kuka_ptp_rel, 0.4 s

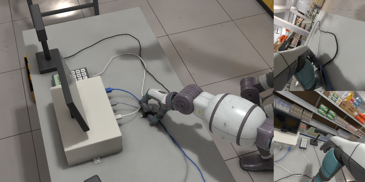R joints 147 17 -80 100 79 -98 81, 682 126 367, 0 0 -100, 100 0 0, 119, tips 21 -14 152, 30 130 154, 6 130 155. L joints 78 87 -56 121 73 -32 -29, 671 414 4, 47 21 -86, -52 85 -8, 3, tips 24 -41 133, 27 -76 136, 9 -54 92. Torso joints 335. Camera 624 1269 1152, 6 -65 -76, -100 -9 -1

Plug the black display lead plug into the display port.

L: GRIP(0.4)
L: SET_thumb({thumb_x 0.2, thumb_y -5.3, thumb_z -0.3})
L: SET_index({index_x 0.6, index_y 5.5, index_z 0.3})
